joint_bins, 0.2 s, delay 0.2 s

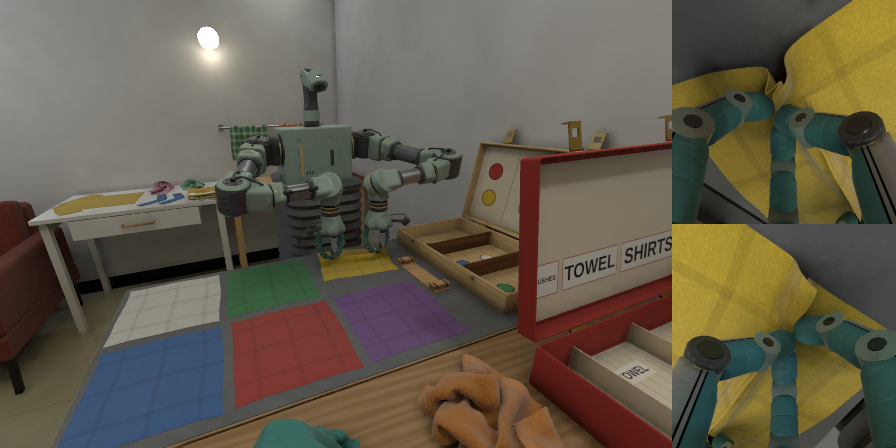R joints 78 24 -92 122 -139 109 71, 369 -57 33, -1 0 -100, -99 12 1, 5, tips 0 0 142, 13 8 146, -14 8 146. L joints 82 31 -97 122 -134 102 53, 389 104 31, -1 0 -100, 99 -12 -1, 6, tips 0 1 142, 13 -9 147, -14 -9 147. Torso joints 290. Base. Camera 1243 -359 484, -88 32 -34, 35 93 -3

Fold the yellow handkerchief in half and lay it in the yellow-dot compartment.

129 128 128 129 128 128 128 9 128 128 128 128 128 128 128 128 128 129 128 128 128 129 129 128 8 128 128 128 128 128 128 128 128 128 128 128 128 128
